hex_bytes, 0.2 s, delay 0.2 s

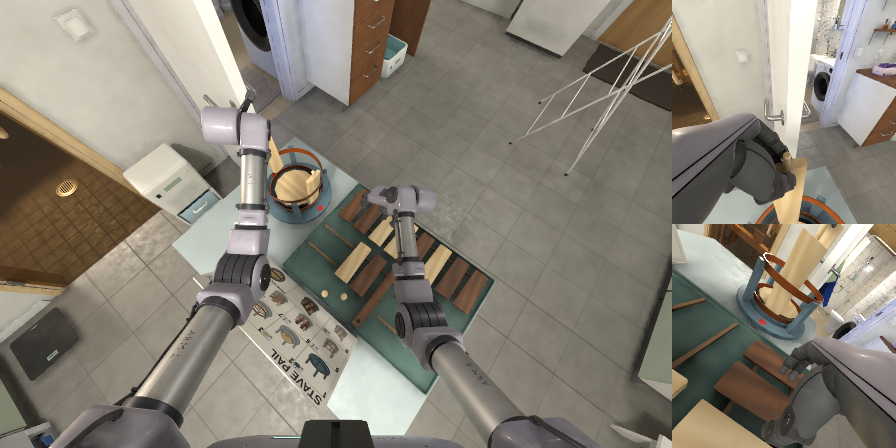R 137 787 357, 0 100 0, -76 0 65, 65, tips 15 7 124, 24 87 125, 5 86 126, -11 40 66, -27 38 60. L -233 558 522, 41 83 38, 78 -10 -62, 9, tips 15 -35 124, 22 -59 125, 5 -60 125, -12 -43 56, -28 -40 51. Base. Head 0 69. Camera 856, 0 93 36, 100 0 0

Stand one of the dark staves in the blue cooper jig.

8008008008008008005328008008008008008008008008008008008008008008007E57EF827800800800FFF7FB80C80C800800800800800800800800800800800800800800800800800
